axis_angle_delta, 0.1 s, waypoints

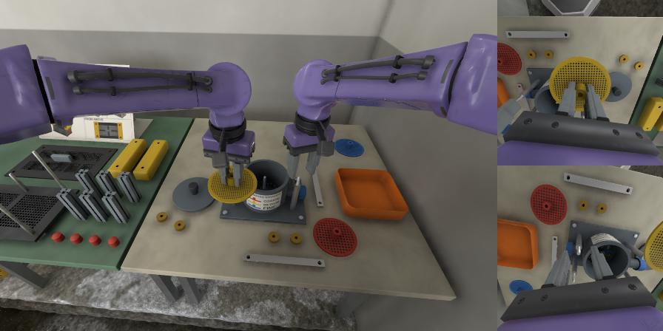R 529 -123 180, -1 0 -100, -28 96 0, 41. L 490 44 191, 1 0 -100, 25 97 0, 20. Base. Camera 133 1 556, 74 1 -68, 1 -100 0

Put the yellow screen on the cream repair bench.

right position: 5.3 7.9 -1.0; rotation: -0.12 -0.84 0.54 1.0
left position: -5.1 4.9 -9.0; rotation: 0.14 0.98 -0.12 0.8; gripper: 0.0
base: 0.0 0.0 0.0
